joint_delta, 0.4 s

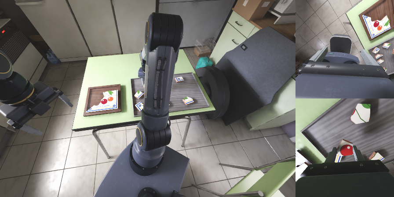R joints 40 16 -16 104 -10 44 29, 277 -536 71, 0 -1 -100, -97 -22 0, 52. L joints -48 30 0 77 -13 88 50, 373 -59 318, 0 0 -100, 0 -100 0, 110. Torso joints 444. Base. Head -60 55. Camera 7 -64 686, 28 -49 -82, -87 -49 0

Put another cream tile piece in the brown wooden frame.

R398524606531392503455489 B500500500 E500500
